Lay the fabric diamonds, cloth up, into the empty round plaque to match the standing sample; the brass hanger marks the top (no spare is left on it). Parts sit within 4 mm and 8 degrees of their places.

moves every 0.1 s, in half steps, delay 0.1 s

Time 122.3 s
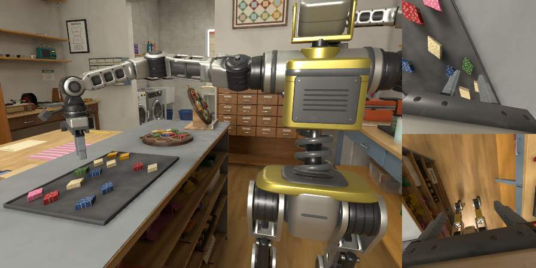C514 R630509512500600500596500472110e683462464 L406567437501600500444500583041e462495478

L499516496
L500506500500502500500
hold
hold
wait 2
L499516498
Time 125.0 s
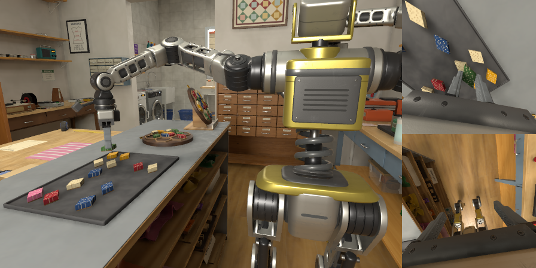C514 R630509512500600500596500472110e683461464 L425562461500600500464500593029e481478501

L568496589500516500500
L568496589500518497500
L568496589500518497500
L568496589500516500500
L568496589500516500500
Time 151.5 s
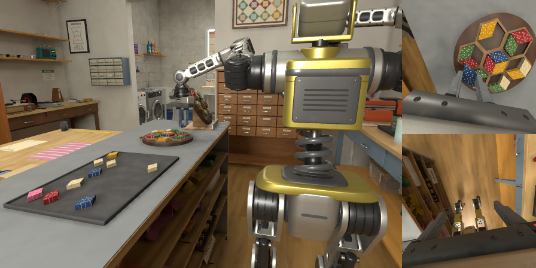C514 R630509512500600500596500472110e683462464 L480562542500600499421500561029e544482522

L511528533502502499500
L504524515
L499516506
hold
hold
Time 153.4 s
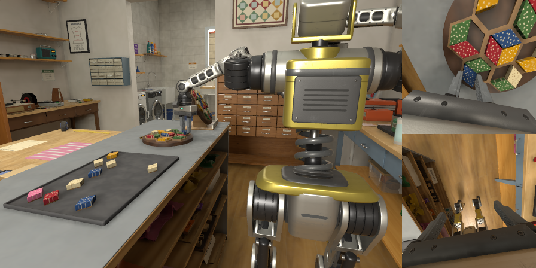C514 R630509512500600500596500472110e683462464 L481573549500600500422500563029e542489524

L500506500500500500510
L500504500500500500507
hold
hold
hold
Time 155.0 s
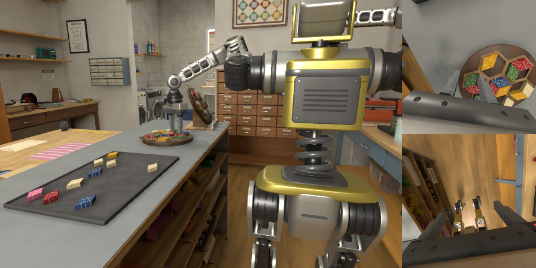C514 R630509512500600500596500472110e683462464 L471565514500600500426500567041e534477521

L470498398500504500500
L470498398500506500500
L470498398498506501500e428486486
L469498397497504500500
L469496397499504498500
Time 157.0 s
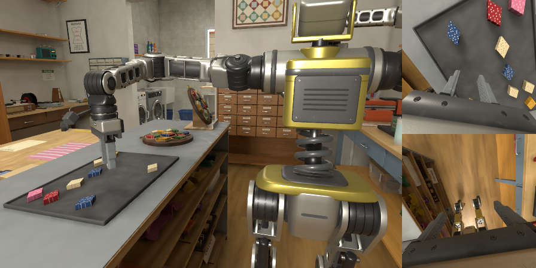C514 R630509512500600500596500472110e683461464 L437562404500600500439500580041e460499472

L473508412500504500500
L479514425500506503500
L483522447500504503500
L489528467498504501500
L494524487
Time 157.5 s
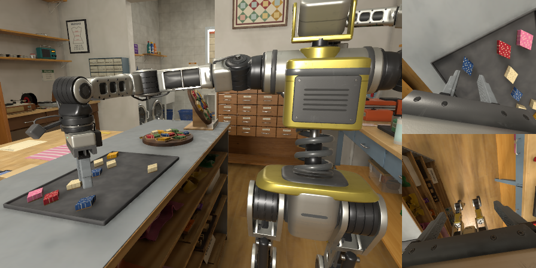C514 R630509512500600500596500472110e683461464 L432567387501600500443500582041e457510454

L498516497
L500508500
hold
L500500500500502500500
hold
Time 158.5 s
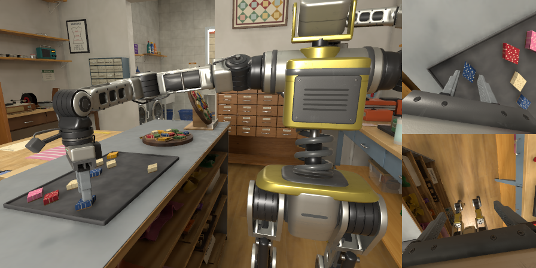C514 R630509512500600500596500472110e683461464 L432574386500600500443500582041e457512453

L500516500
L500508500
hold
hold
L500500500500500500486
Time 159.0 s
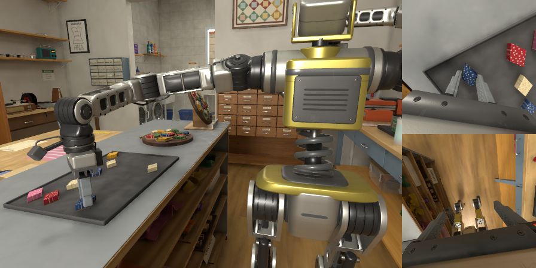C514 R630509512500600500596500472110e683461464 L432576386500600500443500582034e457512453

hold
L500496500
L500480500500496500500
L499460506500494500500
L503450526500486500500
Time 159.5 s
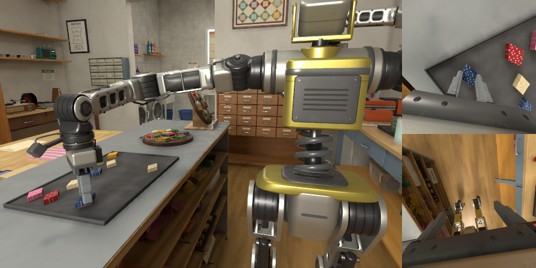C514 R630509512500600500596500472110e683461464 L432572387500600500441500581029e457511454

L510450551500480500500
L515462577500476500500
L517476596500476500500
L519486605502476499500
L521492606502476499500
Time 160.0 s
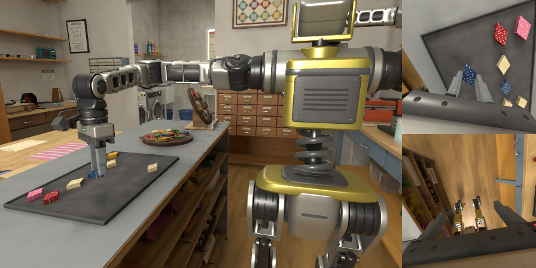C514 R630509512500600500596500472110e683461464 L436563407499600500425499567029e461497475

L521496606500474497500
L521498606499474498500
L521498606500476500500
L519496605502476499500
L518496606502476499500
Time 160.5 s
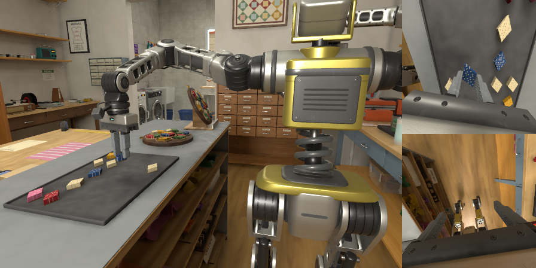C514 R630509512500600500596500472110e683461464 L442562436500600500412500547029e474481495

L518496606500476500500
L521498606500476500500
L521498606502476499500
L519496605502476499500
L518496606500476500500
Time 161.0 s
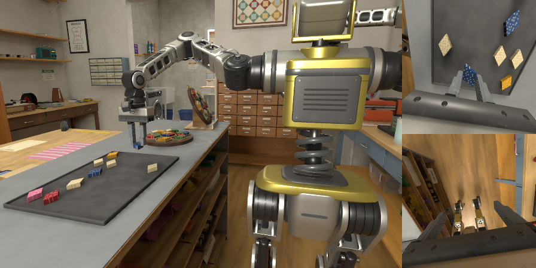C514 R630509512500600500596500472110e683461464 L447562464500600500404500527029e494475510

L521496606500474500500
L521496606502474499500
L518498606502476499500
L518498606502476499500
L519496608500476500500
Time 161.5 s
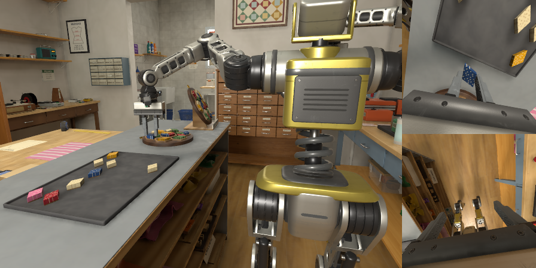C514 R630509512500600500596500472110e683461464 L453561493500600500400500504029e513476519

L521496606501474502500
L519500605501474502500
L518502603502476499500
L518508593502476499500
L514514578502474499500
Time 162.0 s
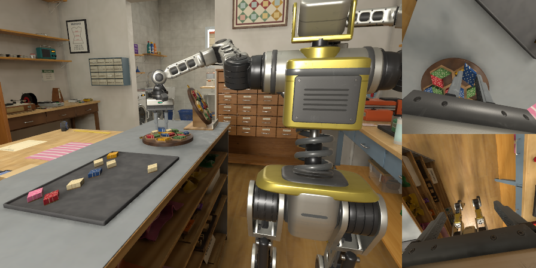C514 R630509512500600500596500472110e683461464 L458561520500600500402500481029e526482523

L511522555500474500500
L506528533500476500500
L502524516501482502500
L498516504501490502500
hold
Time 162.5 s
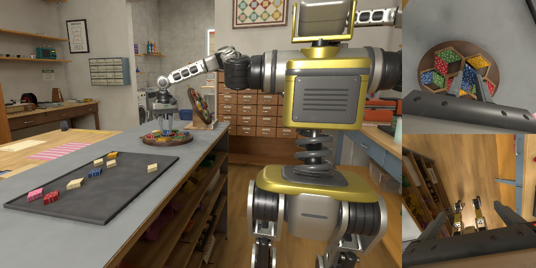C514 R630509512500600500596500472110e683461464 L460567529500600500407500464029e528487524

hold
hold
L502500499
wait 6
L497508502
L495514504
L497518502
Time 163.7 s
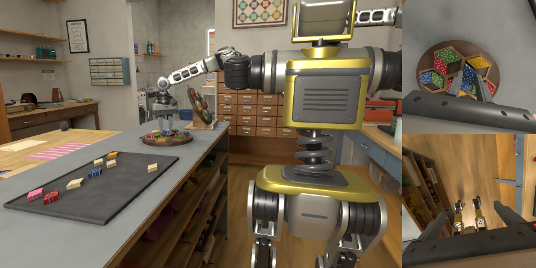C514 R630509512500600500596500472110e683461464 L460568529500600500407500464029e527488524

L498516501
L499512498
L500510497
L502510496
L502510499
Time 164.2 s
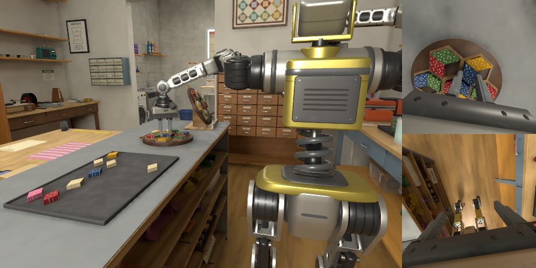C514 R630509512500600500596500472110e683461464 L459572529500600500407500464029e526490525

L500510500
L501512502499498498510
L501512502499500498507
hold
hold
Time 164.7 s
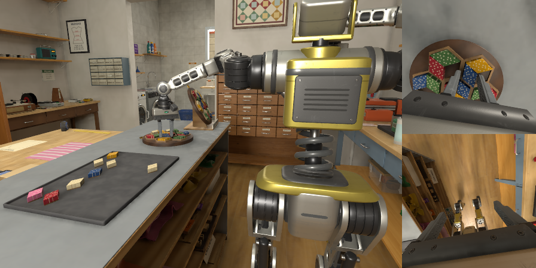C514 R630509512500600500596500472110e683461464 L459574529499600500407499464036e526491525

hold
hold
hold
L500500500500500500484
hold
hold
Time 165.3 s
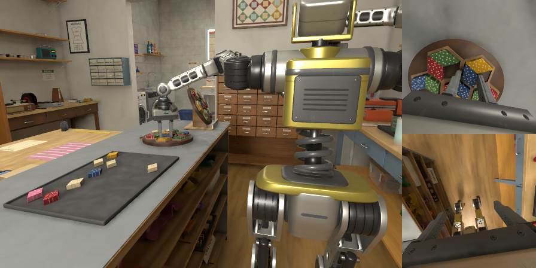C514 R630509512500600500596500472110e683461464 L459574529499600500407499464029e526491525

hold
hold
L502498499
L503498498500500500510
L502500499500500500507
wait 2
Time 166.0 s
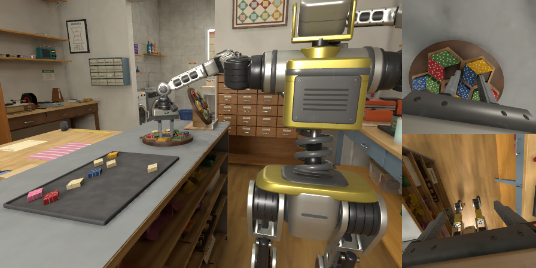C514 R630509512500600500596500472110e683461464 L460573529499600500407499464039e527491525

hold
hold
hold
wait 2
L498482494500500500505
L495464484
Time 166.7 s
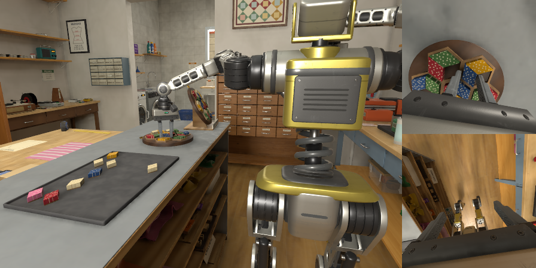C514 R630509512500600500596500472110e683461464 L460573528500600500407499464038e527490525

L483462460500502500500
L472472436500504500500
L463484415500506497500e453476489
L460488404499506498500e442478485
L459492400500506500500
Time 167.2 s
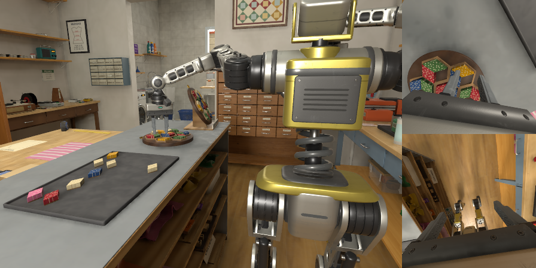C514 R630509512500600500596500472110e683462464 L453566513500600500406500467041e518484522

L456494400500506500500
L456496400500506500500
L458496398498506501500
L458496398498504501500
L456496400500504500500
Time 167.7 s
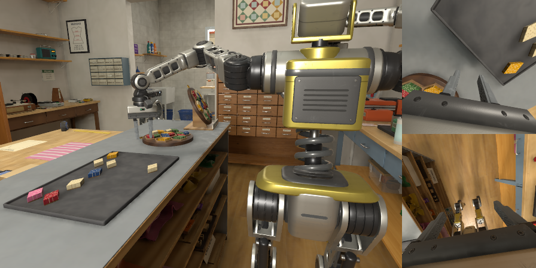C514 R630509512500600500596500472110e683462464 L441564486500600500404500472041e499483515

L456496400500506500500
L458494398500506500500
L456494400498506501500
L456496400498506501500
L456498400500506500500
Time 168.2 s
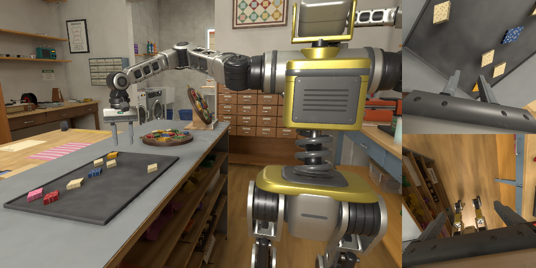C514 R630509512500600500596500472110e683462464 L429563459500600500403500477041e479486502

L459502400500504500500
L462508410500504503500
L469512425500506503500
L477520449500506500500
L487528467500506500500
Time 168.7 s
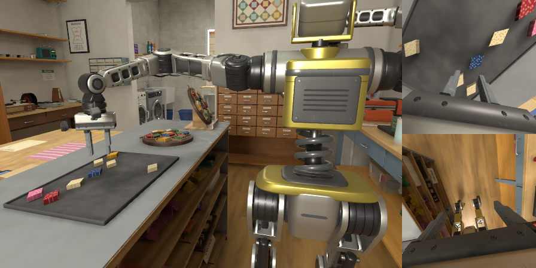C514 R630509512500600500596500472110e683462464 L419564436500600500402500482041e466493486

L493524485
L499516496
hold
hold
L498500501
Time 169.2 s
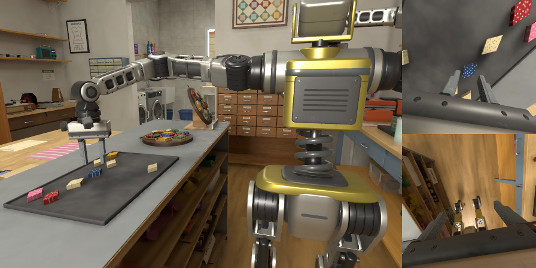C514 R630509512500600500596500472110e683462464 L418569433500600500401500484041e465494484

hold
hold
hold
L500516500500498500500
L499530498500496500500
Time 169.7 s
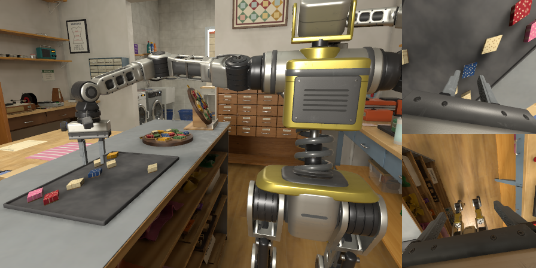C514 R630509512500600500596500472110e683462464 L418570433500600500401500484041e465495484

L499532498
L500526500500498500493
L500516500
hold
hold
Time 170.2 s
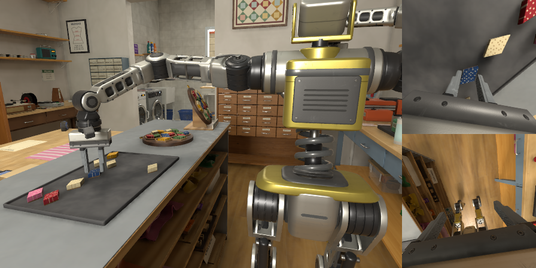C514 R630509512500600500596500472110e683462464 L418576433500600500402500482034e464496482

L500500500500500500486
hold
L500496500
L500480500500502500500
L501462504500506500500
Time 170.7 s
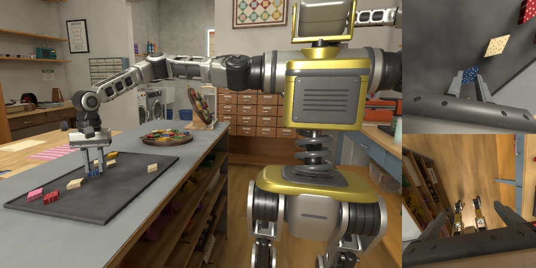C514 R630509512500600500596500472110e683462464 L418574433500600500402500483029e464495483

L507452525500510500500
L513450548500516500500
L518460575500518500500
L523474594500518500500
L525486603499518498500
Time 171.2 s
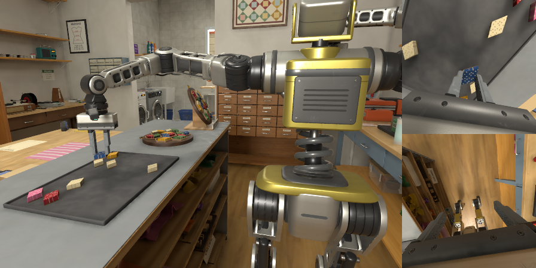C514 R630509512500600500596500472110e683462464 L422563448499600500400499496029e473488495

L525492603499518498500
L525496603500518500500
L525496603502518499500
L526496604502518499500
L526496604500518500500
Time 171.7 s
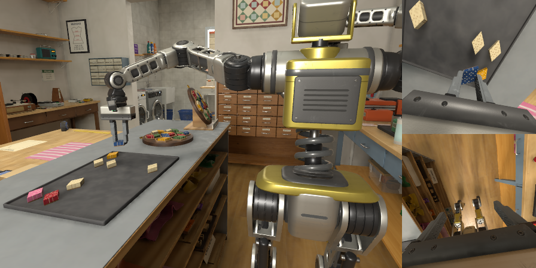C514 R630509512500600500596500472110e683462464 L429562475500600500401500513029e488482509

L525496603500518500500
L524496604500518500500
L524498604502518499500
L525498605502518499500
L525496603500518500500
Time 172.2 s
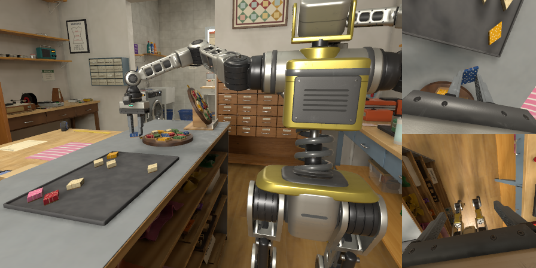C514 R630509512500600500596500472110e683462464 L436561503500600500404500530029e502482517

L525496603500518500500
L526496604500518500500
L526496604500518500500
L525498603502518499500
L524502601502518499500
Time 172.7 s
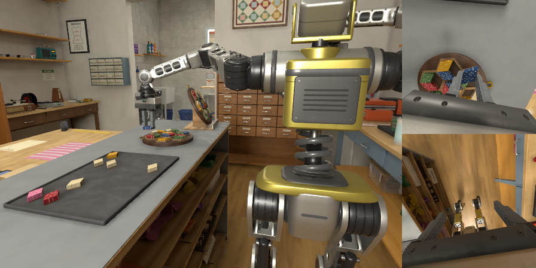C514 R630509512500600500596500472110e683462464 L443560531500600499411500545029e511485521

L521508591501518502500
L518514578501518502500
L514522553502518499500
L506528531502518499500
L501524514500512500500
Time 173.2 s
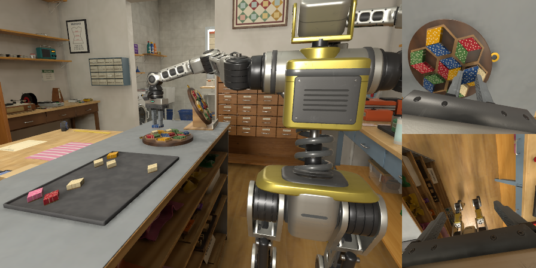C514 R630509512500600500596500472110e683462464 L447565549500600500420500560029e512491522

L501516504500508500500
hold
hold
hold
hold
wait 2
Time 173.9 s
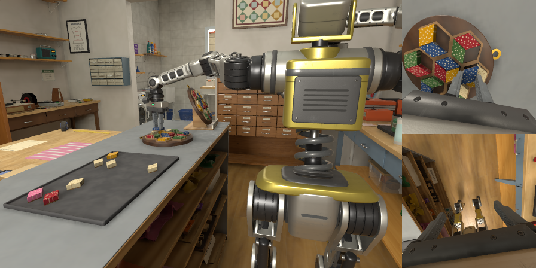C514 R630509512500600500596500472110e683462464 L448567549500600500422500562029e511492522

hold
L500506500
L500514500
L500518500
L500516500
L498512501
L498510504
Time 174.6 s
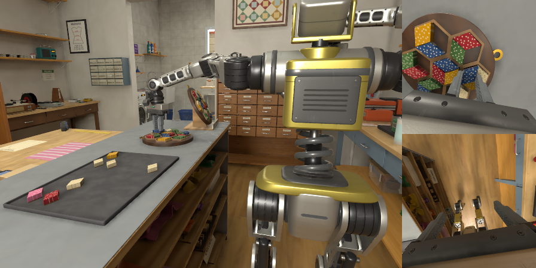C514 R630509512500600500596500472110e683462464 L448570549500600500422500563029e511494522

L500506503
L500504500501500502510
L500502500501500502507
L500500500500500500500
L500500500
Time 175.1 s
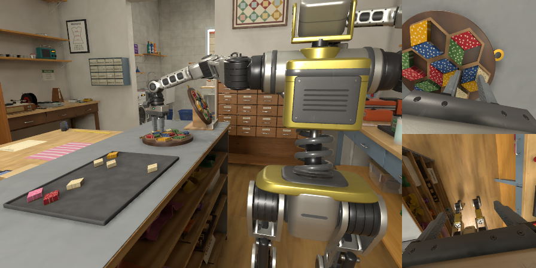C514 R630509512500600500596500472110e683462464 L447572550500600500422500562036e511495522

hold
hold
L499482496500496500505
L496466485500492500500
L492464461500484500500
L485474436500478500500
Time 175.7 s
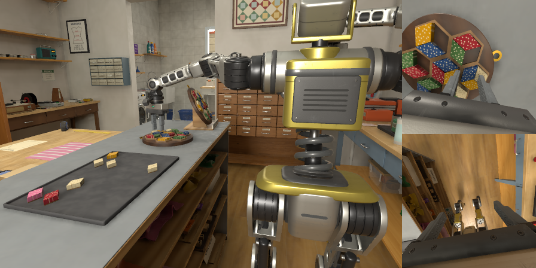C514 R630509512500600500596500472110e683462464 L447567547500600500419500559041e512491522

L478484415500474500500
L476490402500472500500
L476494396500472500500
L478496398500472500500
L475496397499472498500
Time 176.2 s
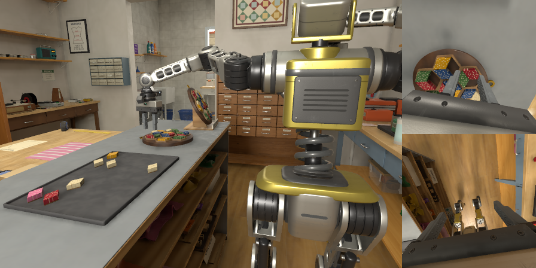C514 R630509512500600500596500472110e683462464 L441564523500600501407499537041e509486520

L475498397499472498500
L475498397500472500500
L478498398498472501500
L476498396498472501500e452494475
L475498397500472500500
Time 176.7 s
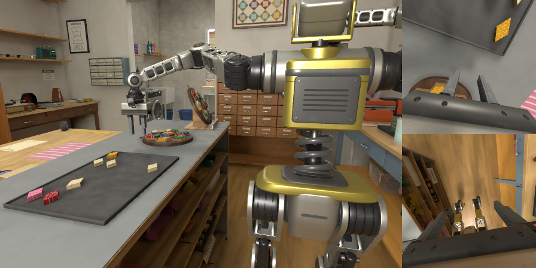C514 R630509512500600500596500472110e683462464 L434563496500600500401500512041e498484515

L475498397500472500500
L475498397499472498500
L476500396499472498500
L476504399500472500500
L479508409498472501500
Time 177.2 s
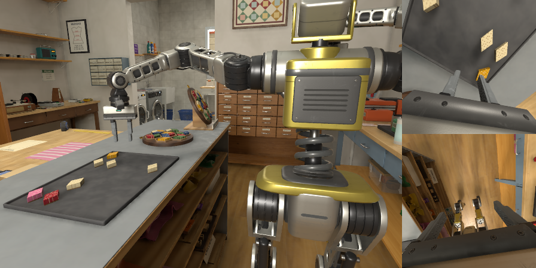C514 R630509512500600500596500472110e683462464 L427563468500600500401500485041e482486505

L482514425498472501500
L487522449500472500500
L492528468500474500500
L496524485500480500500
L499514496498488501500
